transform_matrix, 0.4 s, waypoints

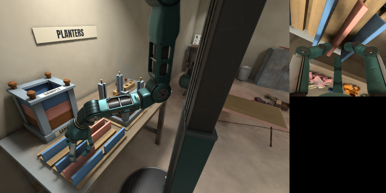R 358 178 866, 8 27 -96, -96 28 0, 34, tips 0 -25 153, 22 13 152, -22 13 153. Base. Camera 17 504 1398, 16 -85 -50, -98 -22 6
matrix: -0.274 -0.959 0.076 0.358 -0.921 0.284 0.266 0.178 -0.276 0.003 -0.961 0.866; gripper: 0.034; thumb: 0.000 -0.025 0.153; index: 0.022 0.013 0.152; middle: -0.022 0.013 0.153
base: 0.000 0.000 0.000

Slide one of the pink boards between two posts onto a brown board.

matrix: -0.274 -0.959 0.076 0.361 -0.921 0.284 0.266 0.176 -0.277 0.003 -0.961 0.828; thumb: 0.000 -0.026 0.152; index: 0.021 0.012 0.152
